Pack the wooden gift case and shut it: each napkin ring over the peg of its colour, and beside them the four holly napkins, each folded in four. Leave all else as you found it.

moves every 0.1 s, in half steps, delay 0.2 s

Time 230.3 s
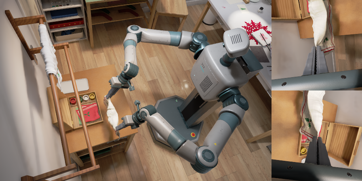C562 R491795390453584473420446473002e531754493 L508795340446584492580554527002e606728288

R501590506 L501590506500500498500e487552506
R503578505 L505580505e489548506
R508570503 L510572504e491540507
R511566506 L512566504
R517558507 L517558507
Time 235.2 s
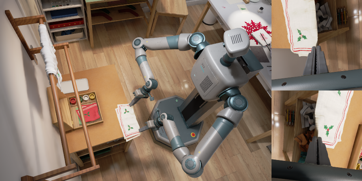C562 R535856407454584473420447472002e547794507 L553856357447585492580553527003e613771286

hold
R502498500
L502496500
R506494503 L504492501
R508488503 L508486501
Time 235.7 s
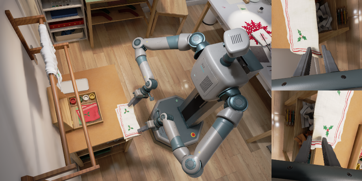C562 R535856407454584473420447472030e547794507 L553856357447585492580553527030e613771286

R513478508e494488501 L516474503e501484494
R516470511500500500503e491484503 L524464504500500502503e501478492
R520464511 L530456503
R522462512500500502505 L530452503502498500503
R520464511 L527456498507496497500
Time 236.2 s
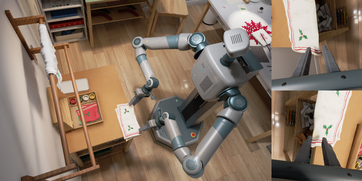C562 R537852408454584473420447472030e546792508 L557851357446584493580553527033e613768285

R521470510499500504506 L521462495511490494500
R517480507499500508500 L512472488518484491500
R516488503498498510503 L505480483524478488505
R514494502498498512500 L500486476529474487500
R512494500498496512500 L498488475531472485500
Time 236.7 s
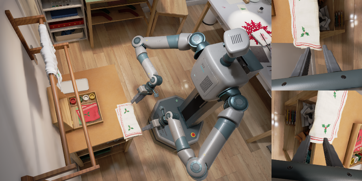C562 R541847410451582472422444473041e546792508 L560844356451587496580547539041e617764280

R512496500498498514500 L496488475533472485500
R512496500498498514505 L496488475533472485505e543480471
R512496500498498514500 L496488475533472487500e543480473
R512496500498496512500 L496486475533472487500e543482475
R512496502500496512500 L496486477533472485500
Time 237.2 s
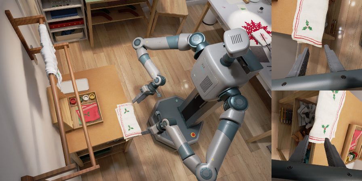C562 R543846410444577470428436472046e548795508 L559842350460592508573526563046e627760273

R512496502498498512504 L494486475533472485504
R514496500498498514500 L496486477533472485500
R514496500498498514503 L496486477531472485503
R514496500498496514500 L496486477531472485500
R512496502498498514500 L494486477531472485500
